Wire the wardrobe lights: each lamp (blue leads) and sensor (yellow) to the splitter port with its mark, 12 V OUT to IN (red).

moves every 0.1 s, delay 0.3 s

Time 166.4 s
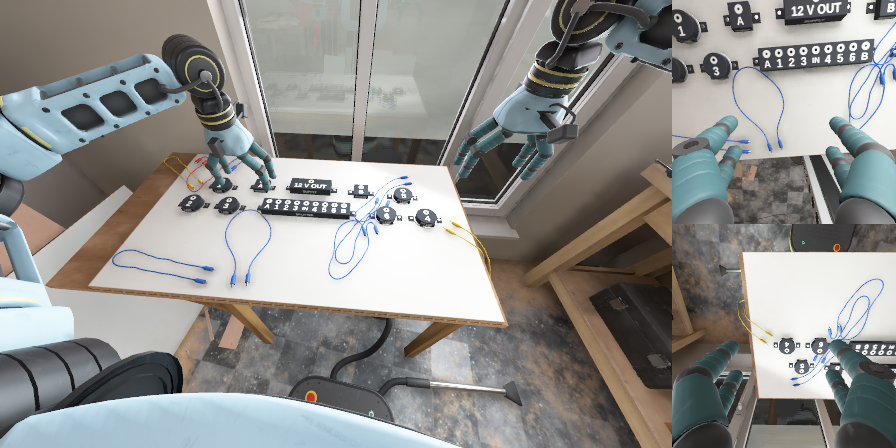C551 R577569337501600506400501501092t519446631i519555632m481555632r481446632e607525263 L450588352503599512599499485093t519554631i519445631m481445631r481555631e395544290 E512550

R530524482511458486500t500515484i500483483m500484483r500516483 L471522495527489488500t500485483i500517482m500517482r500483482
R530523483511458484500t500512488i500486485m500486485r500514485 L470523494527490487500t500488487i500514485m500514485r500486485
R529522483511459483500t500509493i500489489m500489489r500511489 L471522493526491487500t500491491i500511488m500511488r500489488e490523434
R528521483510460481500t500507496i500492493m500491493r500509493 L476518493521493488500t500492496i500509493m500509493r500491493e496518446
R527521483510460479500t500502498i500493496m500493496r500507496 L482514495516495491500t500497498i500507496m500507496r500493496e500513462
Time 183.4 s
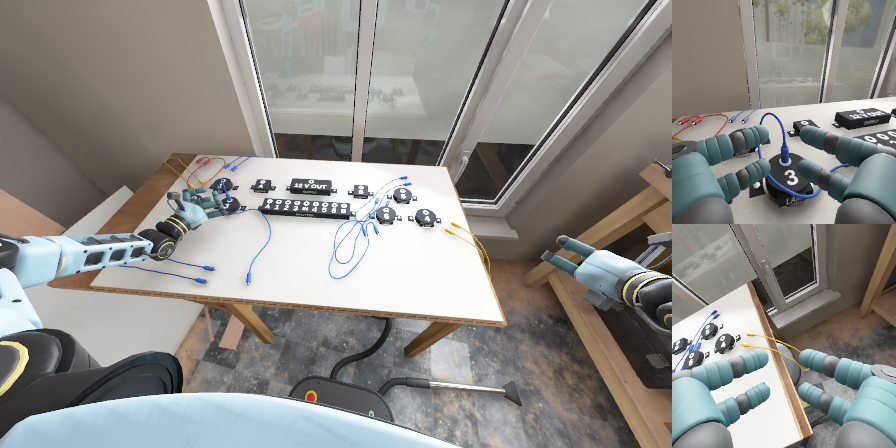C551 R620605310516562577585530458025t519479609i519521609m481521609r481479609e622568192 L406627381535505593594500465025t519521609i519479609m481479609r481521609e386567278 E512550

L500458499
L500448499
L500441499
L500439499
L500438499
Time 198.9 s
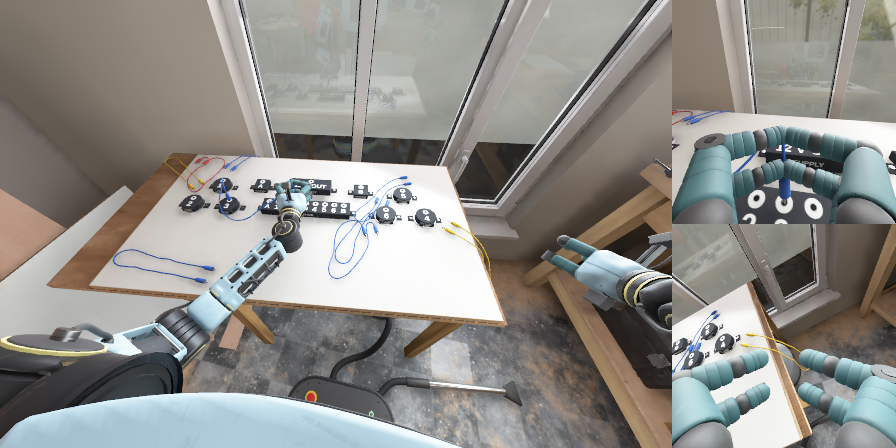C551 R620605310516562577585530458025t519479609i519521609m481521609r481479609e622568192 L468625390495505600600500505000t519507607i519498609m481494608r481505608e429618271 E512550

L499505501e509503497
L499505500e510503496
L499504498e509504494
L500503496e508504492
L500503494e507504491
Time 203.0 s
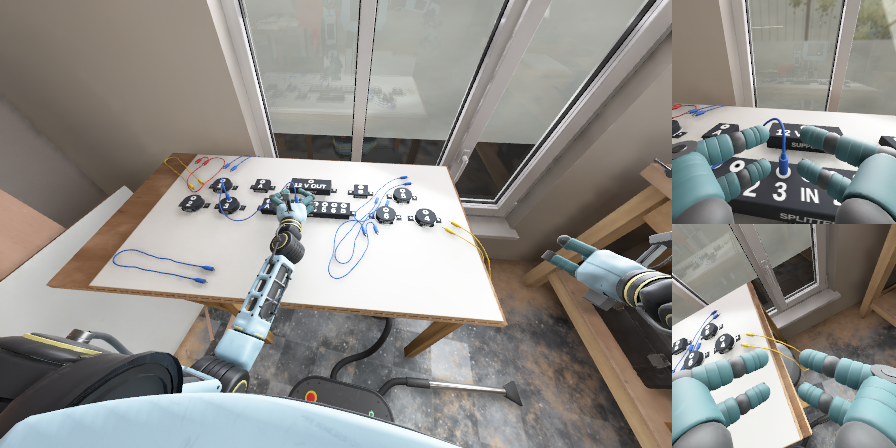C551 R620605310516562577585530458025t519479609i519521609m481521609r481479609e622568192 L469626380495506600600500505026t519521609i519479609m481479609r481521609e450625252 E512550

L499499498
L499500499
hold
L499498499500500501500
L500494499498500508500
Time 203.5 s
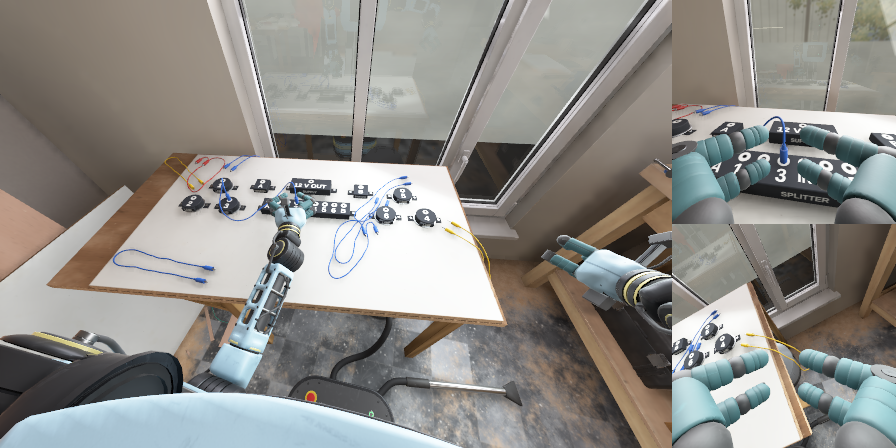C551 R620605311516562577585530458025t519479609i519521609m481521609r481479609e622568193 L469625376495506600600500505026t519521609i519479609m481479609r481521609e450625248 E512550

L502489498494501517500
L504482497490503529500
L505479496487506537500e458495527
L506477495485508542500e458492533
L505479494484510543500e462488535
L500485491484511543500e463486531
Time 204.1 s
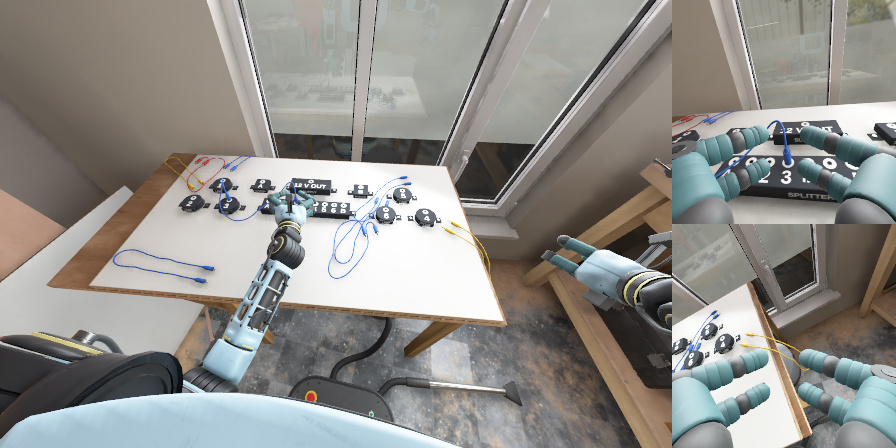C551 R620605310516562577585530458025t519479609i519521609m481521609r481479609e622568193 L470621375494510599598519504026t519521609i519479609m481479609r481521609e444625251 E512550

L493492487485513543500
L486500483485515542500
L482504481485517542500
L479506480485518541500
L478507480485519540500
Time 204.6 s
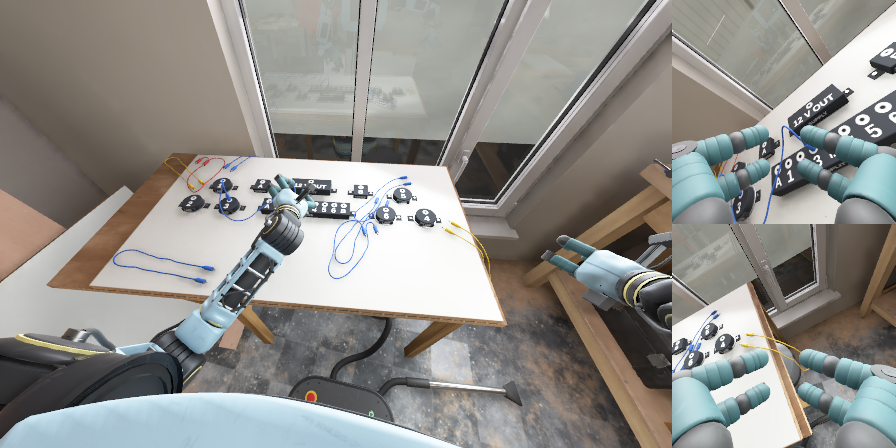C551 R620605310516562577585530458025t519479609i519521609m481521609r481479609e622568192 L471614372495530595565573481026t519521609i519479609m481479609r481521609e426620263 E512550

L477507480485521539500e457467511
L477507481485523538500t500495500i500505500m500505500r500495500e458463511
L476506484485524537500e461460511
L476505487485525536500t500495500
L474504488485527536500t500497498i500505497m500505497r500494497
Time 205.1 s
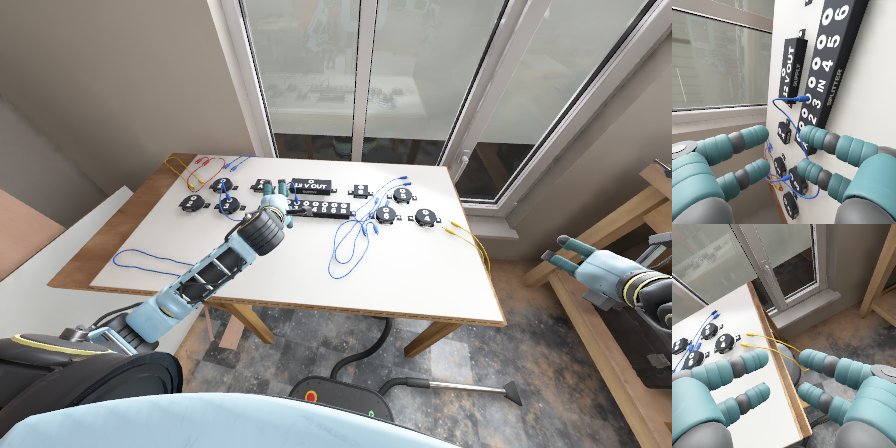C551 R620605310516562577585530458025t519479609i519521609m481521609r481479609e622568192 L463617363496548588502588452026t519521609i519479609m481479609r481521609e407609268 E512550

L473503488485529534500t500499500i500501500m500501500r500499500
L471502487485530533500
L470502485486531531500
L468501482486533530500
L468500480486534529500
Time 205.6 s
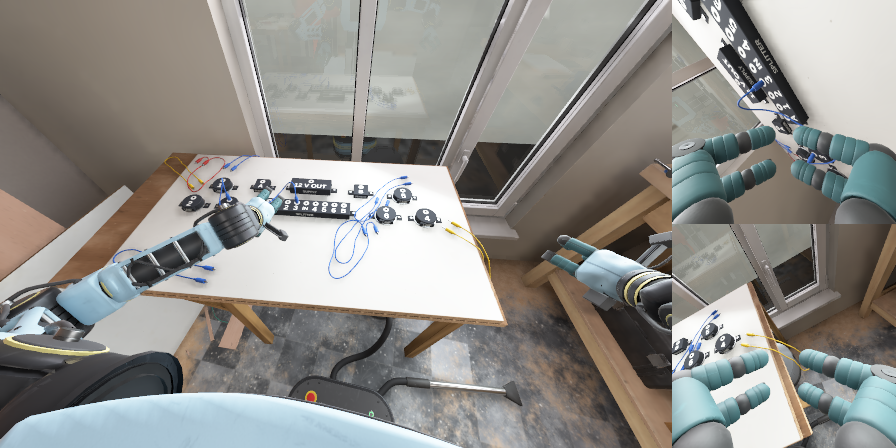C551 R620604310516562577585530458025t519479609i519521609m481521609r481479609e622568192 L452620356497565576437558448014t519515608i519485608m481485608r481514608e391590271 E512550

L467499480486535528500
L467498480486536526500
L467497481486538524500
L468496481486539523500
L468496480486539521500
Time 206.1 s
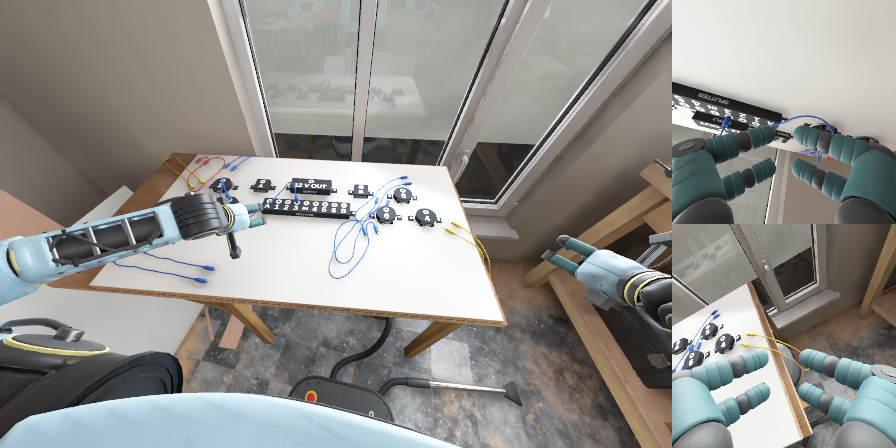C551 R620604310516562577585530458025t519479609i519521609m481521609r481479609e622568193 L437622347498580560401505489015t519516609i519485609m481485609r481515609e380557267 E512550

L469496480487540520500
L471496479487541518500e512456489
L473496478487542516500e512466489
L476496477487543514500
L477497476487544513500
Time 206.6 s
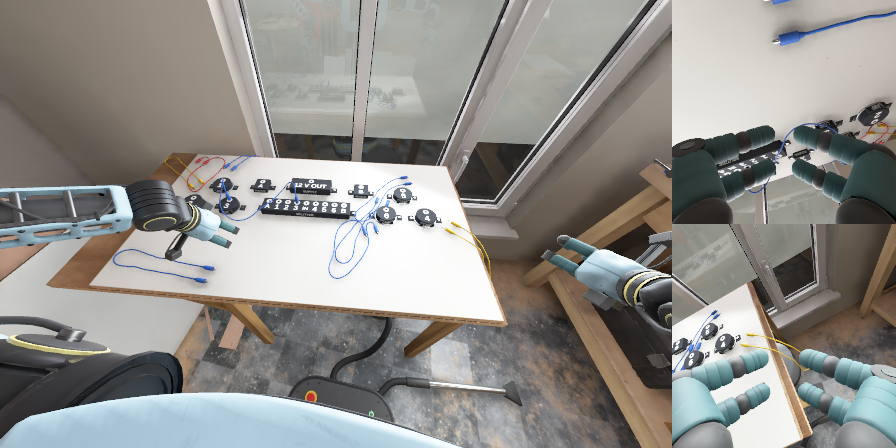C551 R620604311516562577585530458025t519479609i519521609m481521609r481479609e622568193 L425621339499590544413478543015t519516609i519485609m481485609r481516609e383535263 E512550

L479497477487544512500
L479498480487544510500
L478501483488545508500
L478508485489543506500
L479527485492532504500
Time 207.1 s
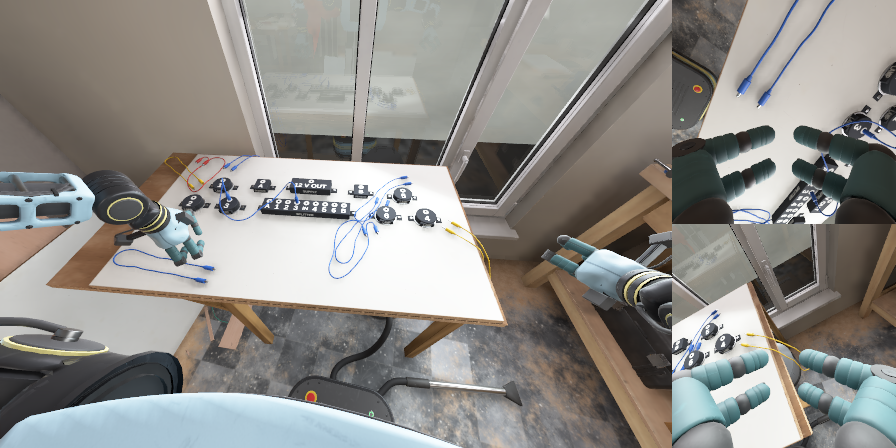C551 R620604311516562577585530458025t519479609i519521609m481521609r481479609e622568193 L414620328501597525465477591015t519516609i519485609m481485609r481516609e387523257 E512550

L480545485495518502500
L484548487
L489539490
L495522494
L498510496
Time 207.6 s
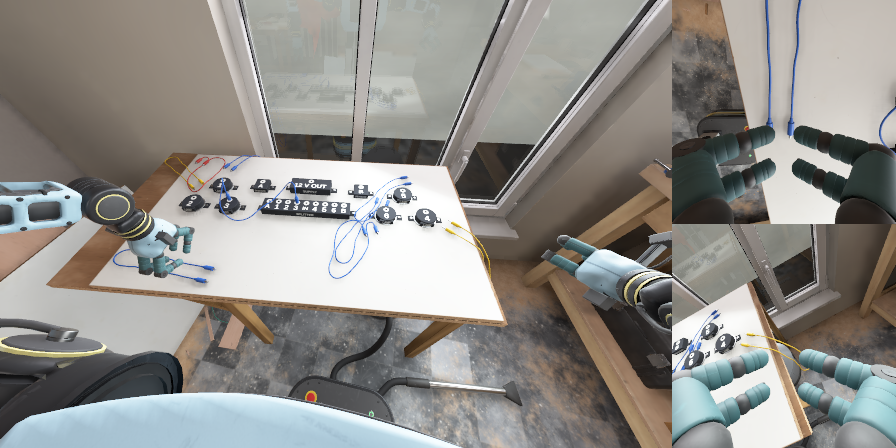C551 R620604311516562577585530458025t519479609i519521609m481521609r481479609e622568193 L404631320503600509521491597015t519516609i519485609m481485609r481516609e384530258 E512550

hold
hold
hold
L501505499t500496500i500504500m500504500r500496500
L503511498t500496498i500505497m500505497r500494497
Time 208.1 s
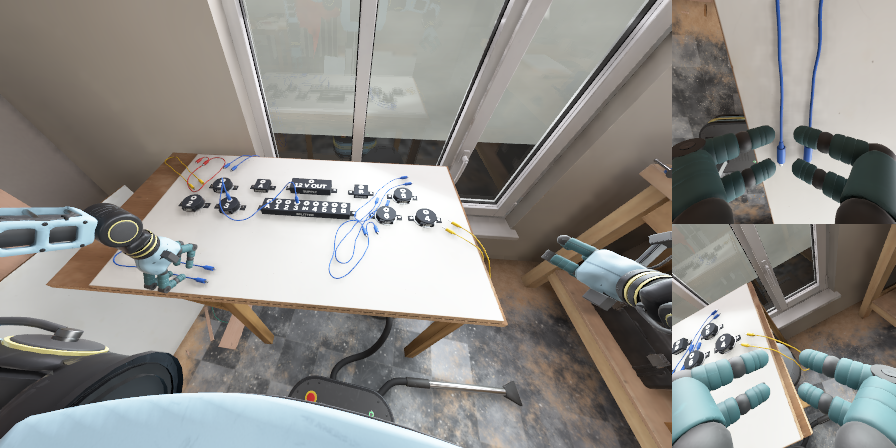C551 R620604311516562577585530458025t519479609i519521609m481521609r481479609e622568193 L402639318502600509521491597015t519516609i519485609m481485609r481516609e383532260 E512550

L503516498t500496500i500504500m500504500r500496500
L502517499t500496497i500506496m500507496r500493496
L500517499t500501501i500499501m500499501r500501501
L500516499t500500501i500499501m500499501r500501501
L500513499
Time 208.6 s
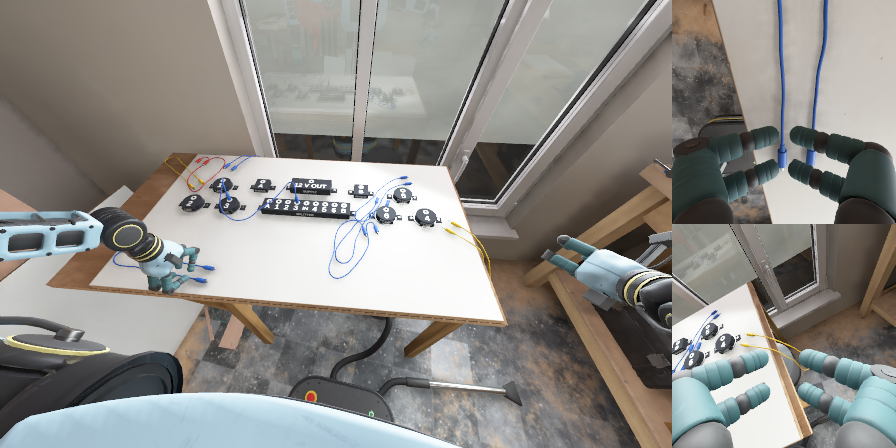C551 R620604311516562577585530458025t519479609i519521609m481521609r481479609e622568193 L402642318502600509521491597007t519512608i519488608m481488608r481511608e382535261 E512550

L500510499
L500508499i500500501
L500507499
L500506499
Lt500495501i500503502m500503502r500495501
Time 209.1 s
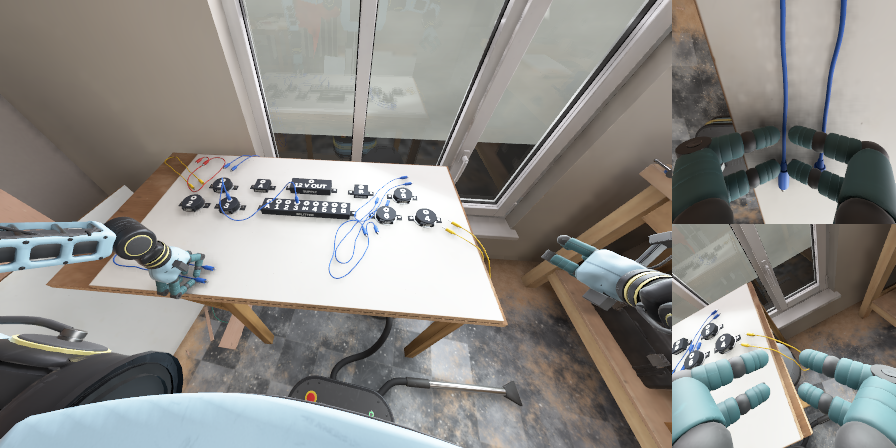C551 R620604311516562577585530458025t519479609i519521609m481521609r481479609e622568193 L402649318502600509521491597006t519511609i519489608m481489608r481511609e381541263 E512550

Li500503502r500496501
Lt500496501i500503502m500499502r500501501
Lt500495500i500504501m500497501
Li500504501
Lt500495500i500504501
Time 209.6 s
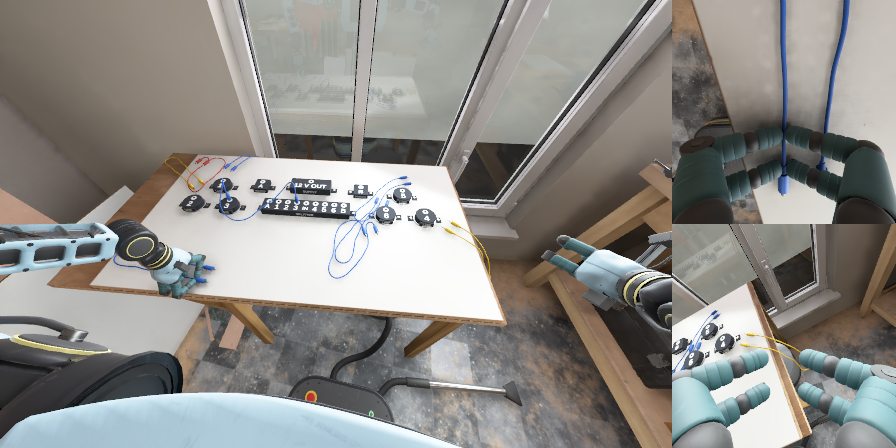C551 R620605311516562577585530458025t519479609i519521609m481521609r481479609e622568193 L402649319502600509521491597000t519507609i519492608m481491608r481509609e381541263 E512550

Lt500498498i500504498m500504499r500495497
Lt500493493i500511491m500512492r500487490
Lt500489489i500517484m500518485r500481484
Lt500488489i500518484m500517485r500482484
Lt500488490m500516486
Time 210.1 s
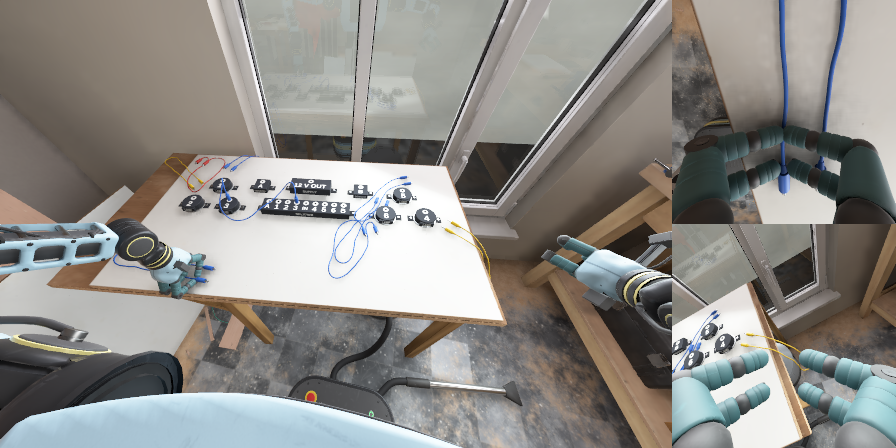C551 R620605311516562577585530458025t519479609i519521609m481521609r481479609e622568193 L402649319501600509521491597000t519506609i519493609m481490608r481510609e381541263 E512550

L499502499t500489492i500516487m500514489r500486488
L499500499t500491494i500513490m500511492r500489492
L499499499t500493495i500511492m500509494r500492494
L499498499r500492494
L500495499r500492494
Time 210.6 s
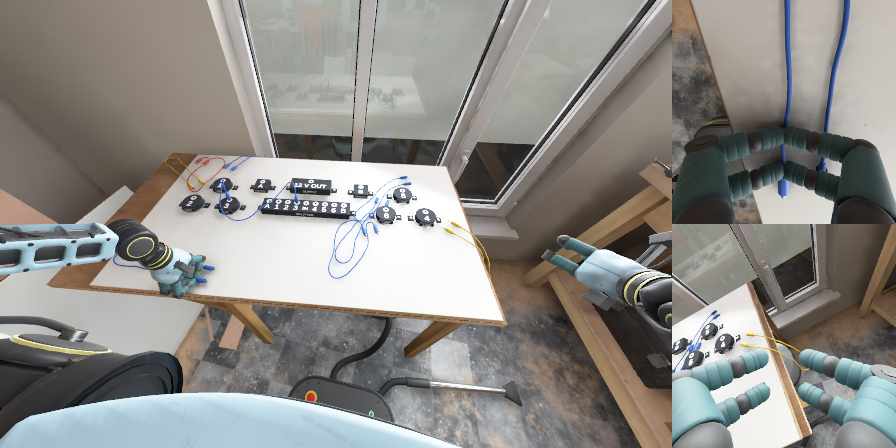C551 R620605311516562577585530458025t519479609i519521609m481521609r481479609e622568193 L402650318502600509521491597000t519505607i519494607m481493606r481506606e381541263 E512550

L500491499i500511492m500508494
L500485499m500508495r500492495
L500481499t500494496i500508494m500506496r500494496
L500477499
L500477499i500509494e505481495
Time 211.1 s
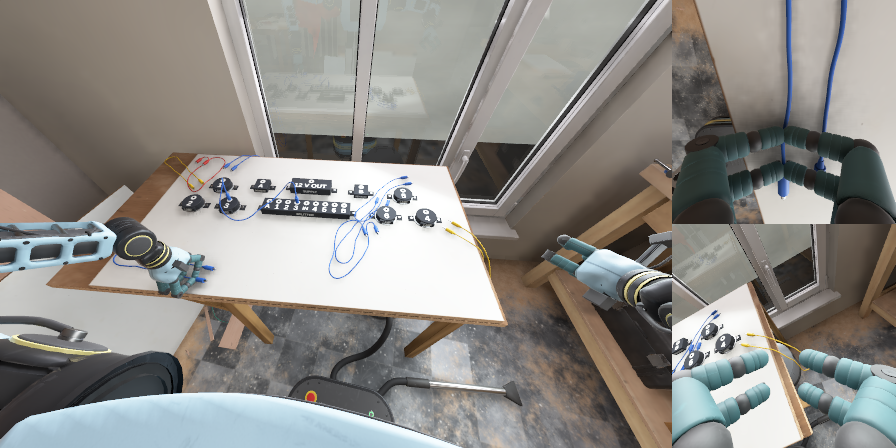C551 R620604311516562577585530458025t519479609i519521609m481521609r481479609e622568193 L403648318502600509521491597000t519506608i519494607m481493606r481506606e381539262 E512550

L500484499
hold
hold
Lt500493495
hold
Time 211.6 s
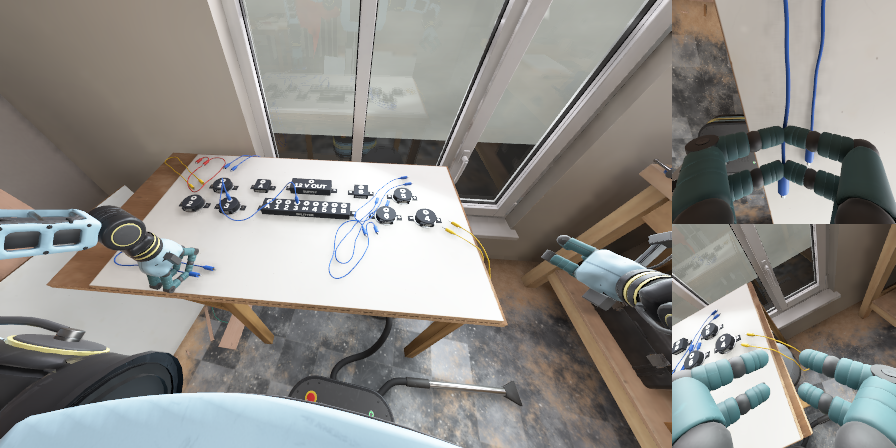C551 R620605311516562577585530458025t519479609i519521609m481521609r481479609e622568193 L402639318502600509521491597000t519506609i519494608m481493607r481506607e383532260 E512550

L500499499
hold
L500501499
L500509499
L500517499
L500522499
L500522499
L500518499t500492494i500511492m500509494r500492494
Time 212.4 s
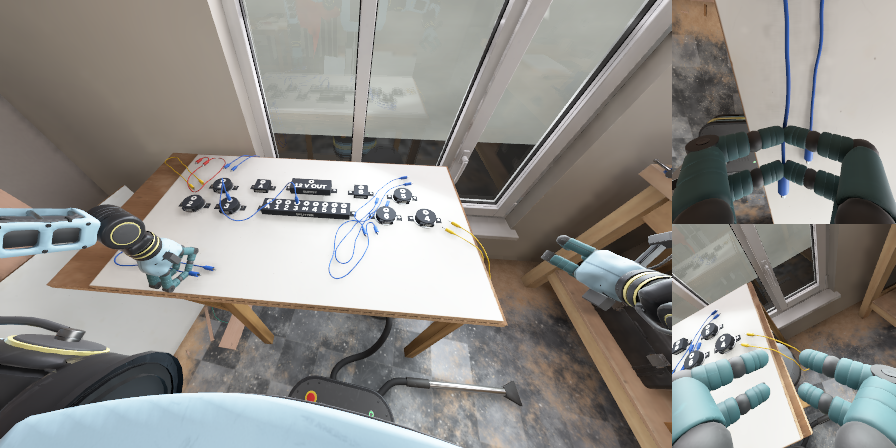C551 R620605311516562577585530458025t519479609i519521609m481521609r481479609e622568193 L402641318502600509521491597000t519506609i519494608m481493607r481506607e383534261 E512550

L500513499t500491492i500513490m500510492r500490492
L500507499t500493495i500509493m500507495r500493495
L500504499
Lt500496497i500506496m500504498r500496498
Lt500502499i500499499m500498501r500502501
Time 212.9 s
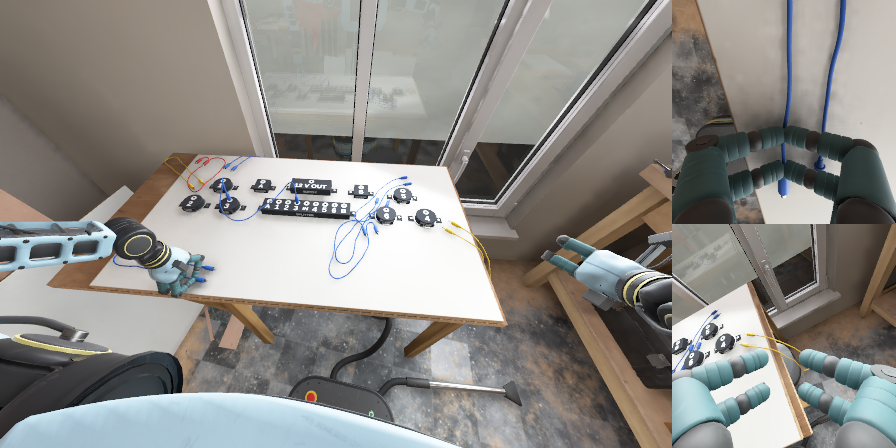C551 R620605311516562577585530458025t519479609i519521609m481521609r481479609e622568193 L402649318502600508521491597000t519506609i519494608m481494607r481506607e381540263 E512550

Lt500506500i500495501m500495502r500506502
Lt500507500i500494501m500494502r500506502
Lt500505501m500494503r500506503
Li500495502r500504502
Lr500501501
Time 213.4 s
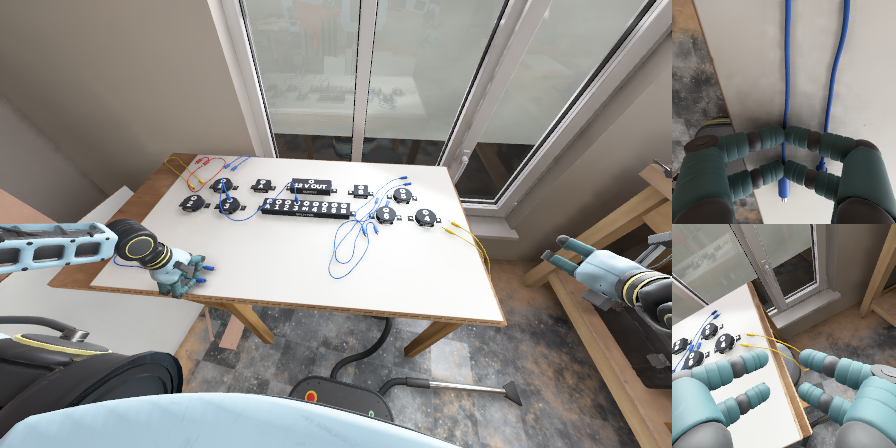C551 R620605311516562577585530458025t519479609i519521609m481521609r481479609e622568193 L402650318502600509521491597000t519508608i519492608m481492607r481507607e381540263 E512550

Li500496502m500496502
Lt500501500i500496502m500496502
L500501499t500500499i500498502m500498502r500499500
L504501498t500498499i500502500m500502500r500496498
L507501497t500495497i500506497m500506497r500493495
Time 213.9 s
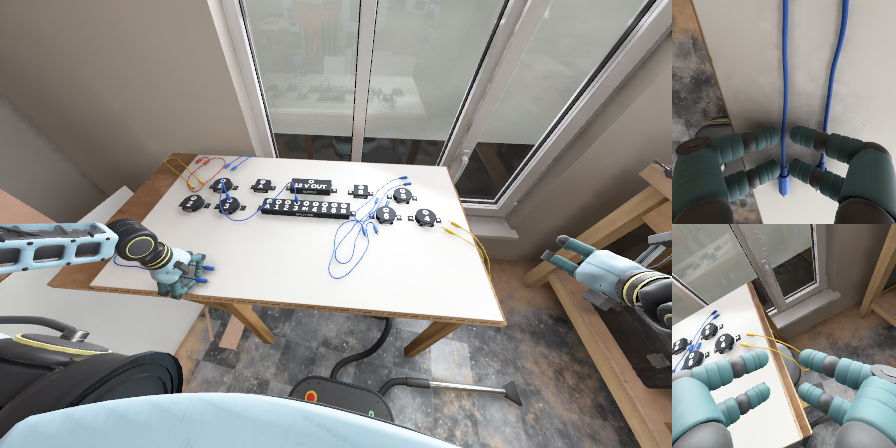C551 R620605311516562577585530458025t519479609i519521609m481521609r481479609e622568193 L402649318502600509521491597007t519513609i519489608m481489608r481513609e381540263 E512550

L507503497t500493496i500509495m500509495r500491493
L503505498t500500501i500498502m500499502r500502501
Lm500497503r500503503
L500504499t500504503i500494504m500496504r500504503
Lt500497502i500502503m500497503r500502502
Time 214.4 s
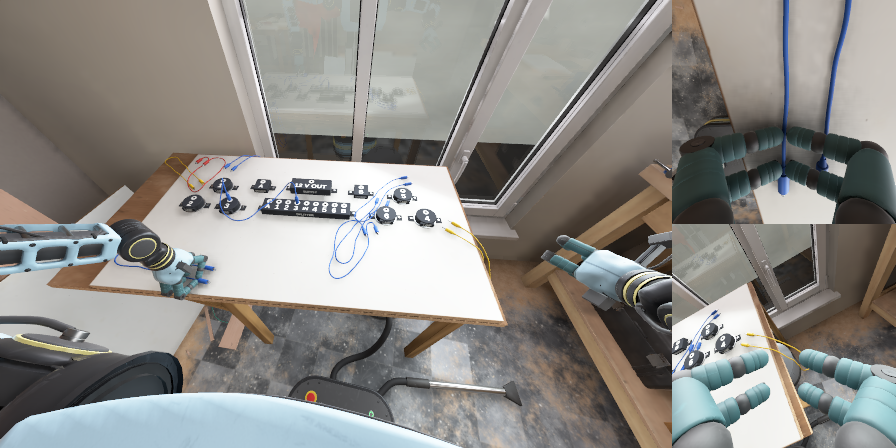C551 R620605311516562577585530458025t519479609i519521609m481521609r481479609e622568193 L404650318502600509521491597000t519509606i519493606m481491606r481508607e381541263 E512550

hold
hold
Lt500496501i500503502
Lt500496501i500504502
Lt500496501i500504501
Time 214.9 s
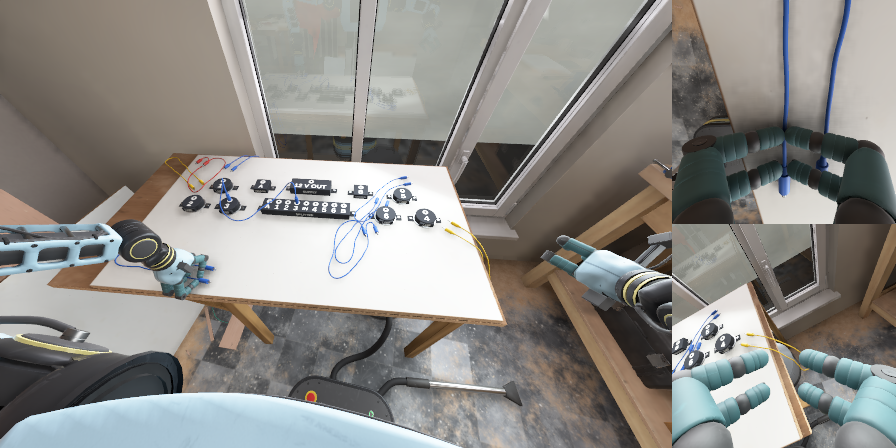C551 R620605311516562577585530458025t519479609i519521609m481521609r481479609e622568193 L404650318502600509521491597000t519508608i519493607m481491607r481511608e381541264 E512550

Lt500496497i500506496m500506497r500492496
Lt500491492i500514489m500514490r500485489
Lt500487488i500518482m500519484r500481483
Lm500516485
L499504498t500488490i500517485m500515487r500485486
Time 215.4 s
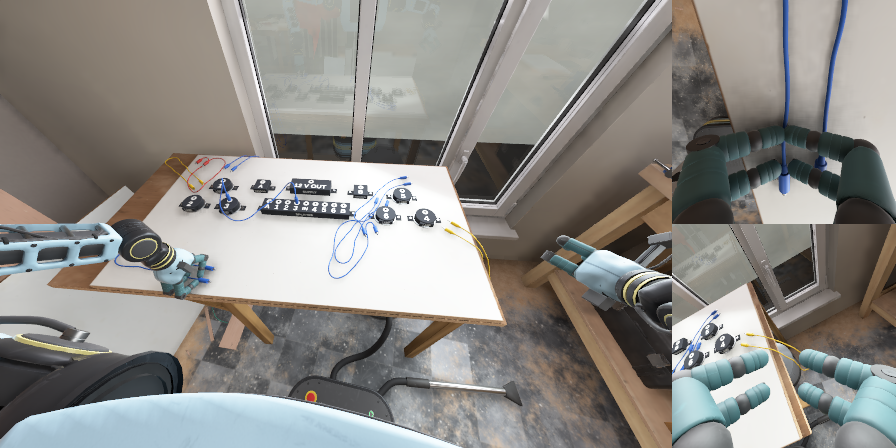C551 R620605311516562577585530458025t519479609i519521609m481521609r481479609e622568193 L404649318501600509521491597000t519506609i519494609m481490608r481511608e381541264 E512550

L499502498t500489491i500515486m500512490r500488490
L499500498i500516486r500487490
L499499498m500513489r500487489
L499496498t500488490i500517485r500486488
L500493498i500517484m500514487
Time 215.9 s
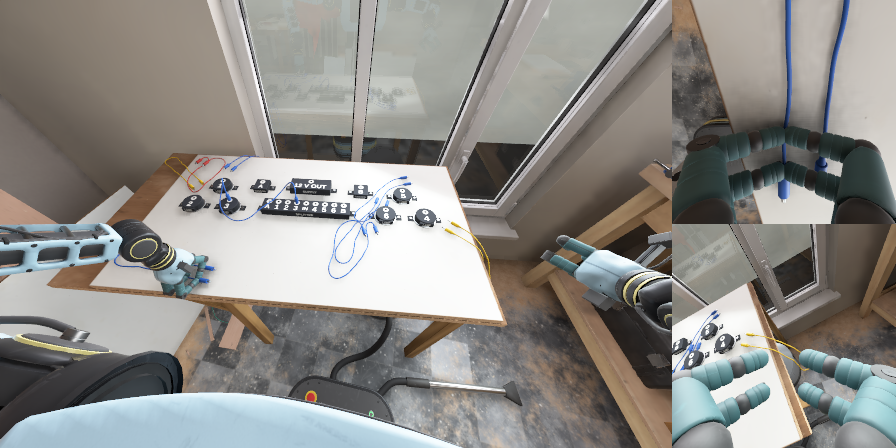C551 R620605311516562577585530458025t519479609i519521609m481521609r481479609e622568193 L404650318502600509521491597000t519506608i519494607m481494606r481506606e381541264 E512550

L500488499t500490492i500514488m500511491r500489491
L500483499t500492494i500511492m500508494r500493494
L500479500t500494496i500509495m500505497r500495497
L500476499i500509494
L500480499m500506496r500494496
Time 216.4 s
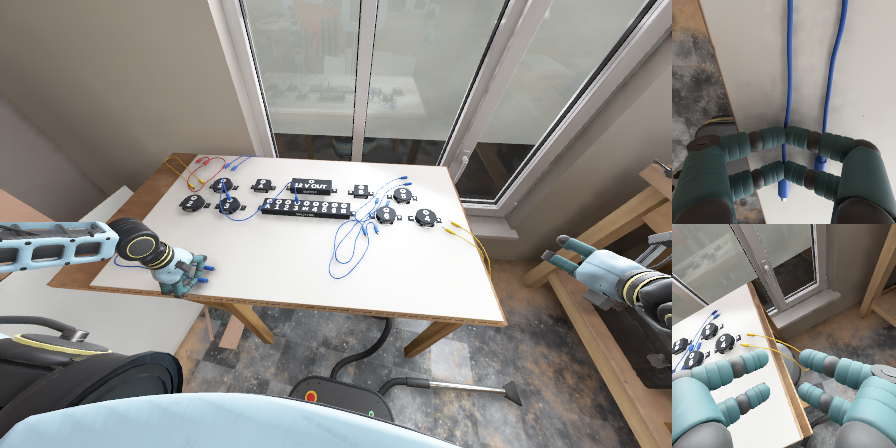C551 R620605311516562577585530458025t519479609i519521609m481521609r481479609e622568193 L404647318502600509521491597000t519506608i519494608m481494606r481506606e382538262 E512550

L500488499t500493495
hold
hold
hold
hold
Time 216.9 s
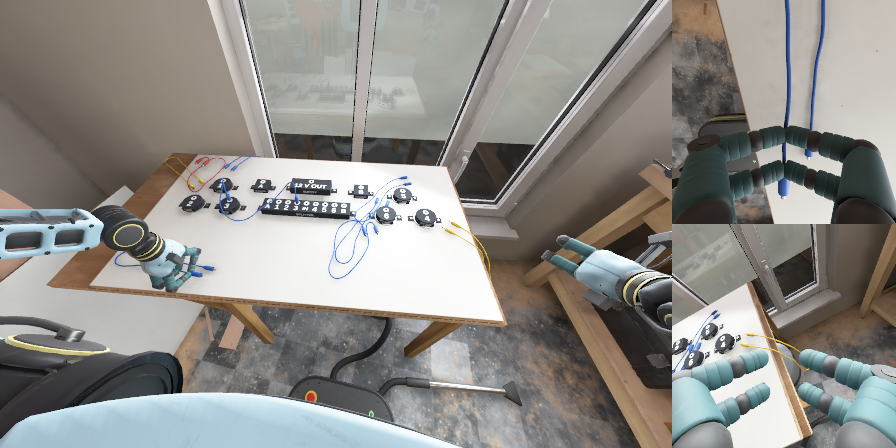C551 R620605311516562577585530458025t519479609i519521609m481521609r481479609e622568193 L404639318502600509521491597000t519507609i519494608m481494607r481506607e383532260 E512550

L499488503505504502500
L498475506510509504500
L497460511517514506500
L495452515521517508500t500492494i500510492m500507495r500493495
L492455524524519511500t500491493i500512490m500509493r500491493
L488465534525519513500t500490491i500514488m500511491r500489491
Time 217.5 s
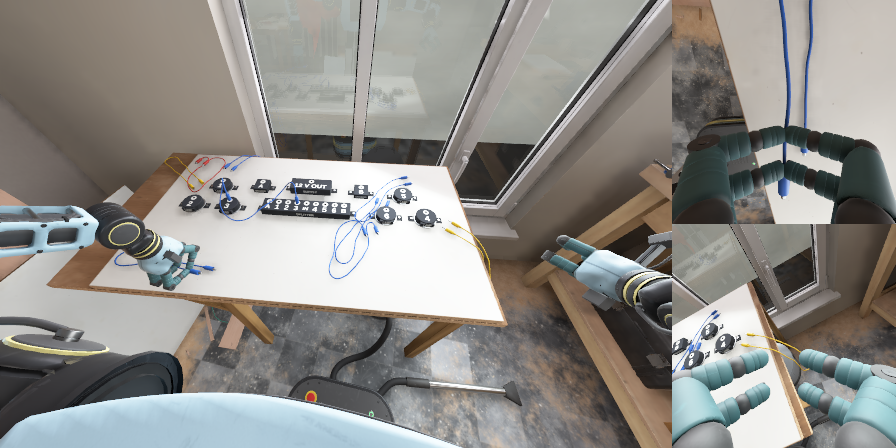C551 R620605310516562577585530458025t519479609i519521609m481521609r481479609e622568192 L404634319500599516528485595000t519507609i519494608m481494607r481506607e386526256 E512550

L484478544525519515500t500489490i500515486m500512489r500488489
L480486550524518516500t500487489i500517484m500514487r500486487
L479491553524517517500t500486488i500518482m500515486r500485486
L479491554524516519500
L479491553525514520500
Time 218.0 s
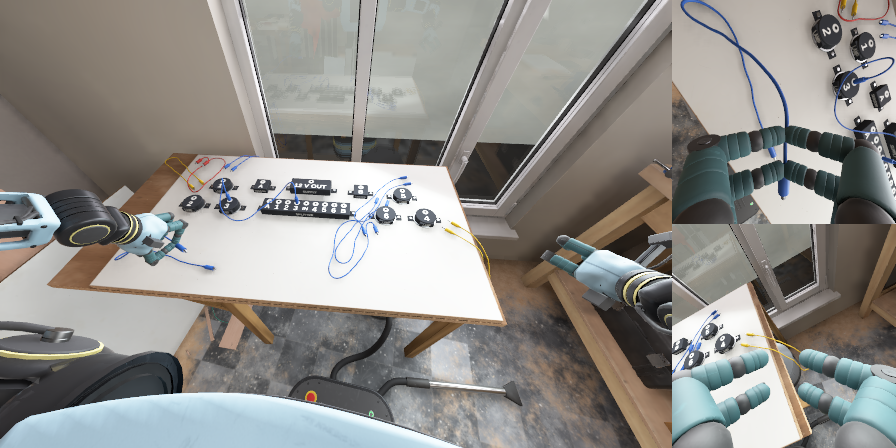C551 R620605311516562577585530458025t519479609i519521609m481521609r481479609e622568193 L398617334492586551558462573000t519506609i519495608m481494607r481506607e387522251 E512550

L480491553525513522500
L480492552524511523500
L481493552524510524500
L481493552524509524500
L482493551524508525500
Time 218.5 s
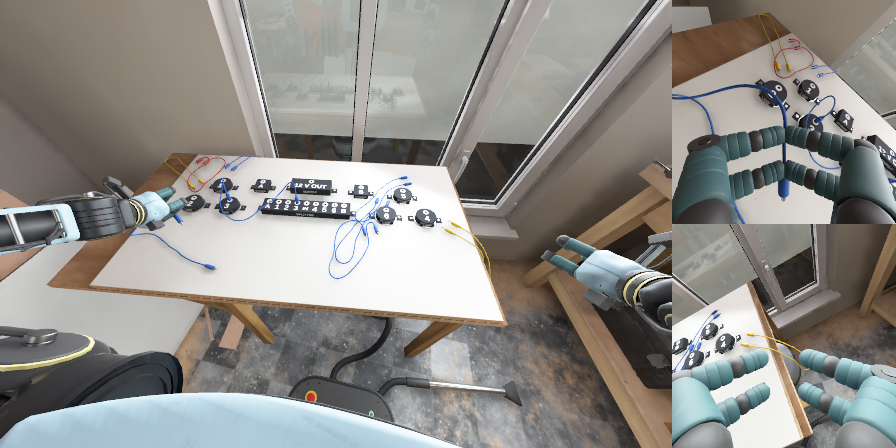C551 R620605311516562577585530458025t519479609i519521609m481521609r481479609e622568193 L389613359486559580583463542000t519506609i519495608m481494606r481506607e380541254 E512550

L482494550523506526500
L483498549522504525500m500515486
L486517544518502519500
L490536536512501513500
L495543524506500507500
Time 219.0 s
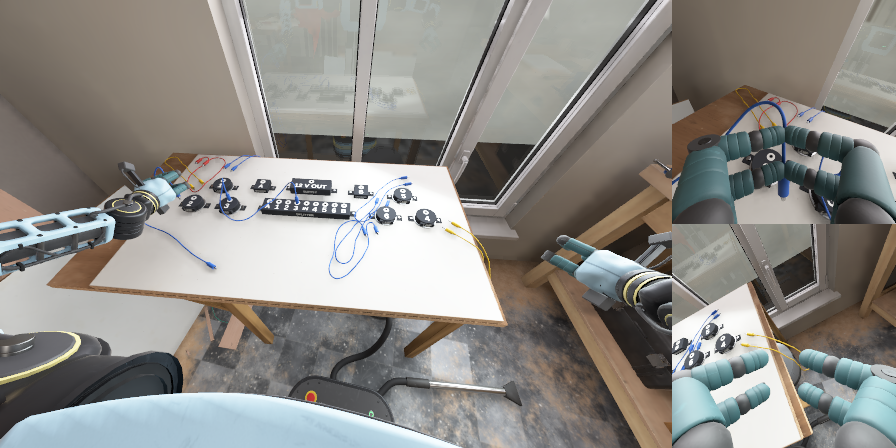C551 R620605311516562577585530458025t519479609i519521609m481521609r481479609e622568193 L381610380482526595596484523000t519506609i519495608m481494606r481506607e379556263 E512550

L498537514
L500523505
hold
Lt500488489i500517484m500514487r500486487
Lt500490492i500514488m500510491r500489491
